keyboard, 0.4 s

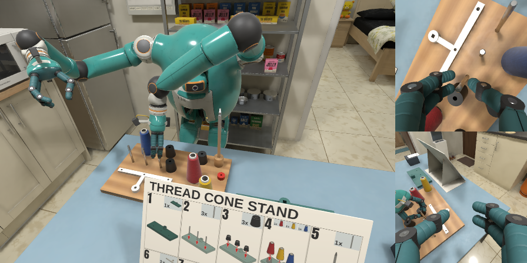R -426 281 563, 51 53 -67, -79 0 -61, 34, tips 0 -26 146, 12 25 147, -12 25 147. L -170 513 568, -14 95 -27, -20 24 95, 18, tips 0 19 145, 12 -17 147, -12 -17 147. Base. Camera 1409, -2 60 80, 100 4 0

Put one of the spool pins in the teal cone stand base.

L> x12 thumb 0 -7 1 index 0 7 1 middle 0 7 1
